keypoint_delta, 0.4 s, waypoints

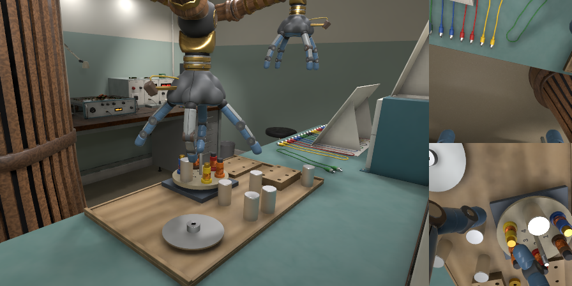R -37 191 633, 0 100 0, 16 0 99, 54, tips 0 -36 179, 138 0 164, 0 37 179, -138 0 164. L 302 -8 1147, 0 100 0, 31 0 -95, 195, tips 0 110 179, 110 0 179, 0 -110 179, -110 0 179. Camera 330, 1 26 96, 100 -3 0

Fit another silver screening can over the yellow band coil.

R568541492505500495493499505t500500500i508500494m500501500r493500494 L501501500
